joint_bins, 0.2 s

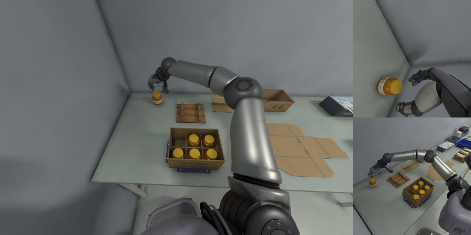R joints 115 29 59 68 -69 -40 -28, 678 -99 960, 34 -25 -91, 58 82 -1, 50, tips 12 8 104, 20 71 105, 5 71 105, -8 34 55. Torso joints 685. Base. Camera 125 -25 1354, 62 -20 -76, -31 -95 0

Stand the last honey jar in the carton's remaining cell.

111 112 133 97 137 129 110 159 128 128 128 128 128 128 128 128 128 128 128 128 128 128 128 128
